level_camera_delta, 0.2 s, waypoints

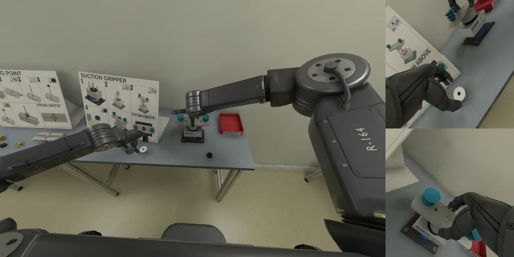R 2 435 428, -1 100 0, 5 0 100, 44, tips 13 11 104, 20 68 105, 5 68 105, -8 33 51, -17 33 46. L -234 492 326, 0 100 0, -34 0 -94, 45, tips 13 -10 105, 20 -68 105, 5 -68 106, -8 -34 56, -18 -33 50. Base. Head 3 49. Camera 554, 0 75 66, 100 0 0

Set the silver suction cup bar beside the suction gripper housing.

R500468499500500500485t502528493i499485498m500485496r500500499l500500498 L500500500500500500501t500500500i500500500m500501500r500500499l499500499 B500500500 E500500
